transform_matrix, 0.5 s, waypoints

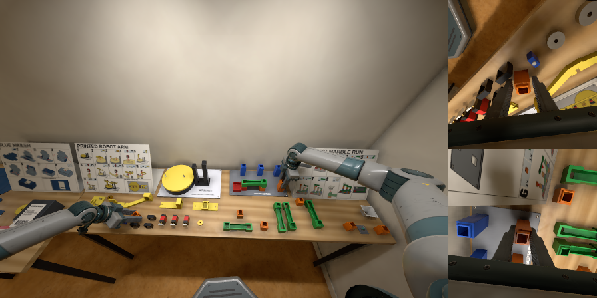R 606 -376 70, 0 0 -100, -100 10 0, 31. L 487 429 29, 32 -28 -91, 65 76 0, 43. Base. Camera 137 -4 814, 72 -5 -69, -6 -100 0
right matrix: -0.097 -0.995 0.000 0.606 -0.995 0.097 0.004 -0.376 -0.003 0.001 -1.000 0.070; gripper: 0.031
left matrix: -0.687 0.654 0.317 0.487 0.593 0.757 -0.276 0.429 -0.420 -0.001 -0.907 0.029; gripper: 0.043
base: 0.000 0.000 0.000

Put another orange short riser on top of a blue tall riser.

right matrix: -0.097 -0.995 0.000 0.605 -0.995 0.097 0.004 -0.376 -0.004 0.001 -1.000 0.069; gripper: 0.000
left matrix: -0.687 0.654 0.318 0.488 0.593 0.757 -0.275 0.429 -0.421 -0.001 -0.907 0.022
